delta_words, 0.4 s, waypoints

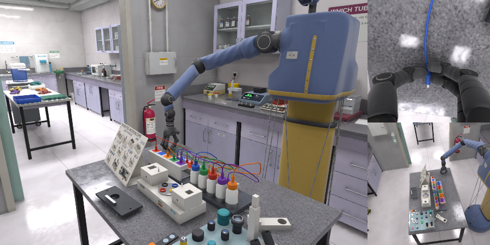R -100 678 1713, -1 100 0, -67 0 -74, 3, tips 0 -16 158, 15 6 160, -15 14 160. Base. Camera 690, 0 27 96, 100 1 0

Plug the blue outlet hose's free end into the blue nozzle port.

R up 14 tipaway 0 close 3t500503499i500497499m500496498 B500500500
